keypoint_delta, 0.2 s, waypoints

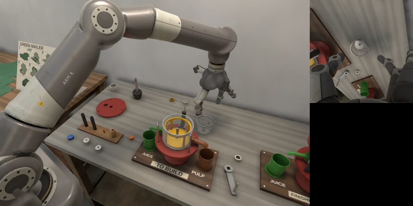R 222 504 622, 1 100 1, 81 -1 58, 97, tips 0 -62 176, 30 124 157, 0 59 178, -30 125 157. Base. Camera 658, -2 61 79, 100 3 0

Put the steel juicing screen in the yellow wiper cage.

R500532500500501501501500499t500500500i500500500m500500500r500500500 B500500500
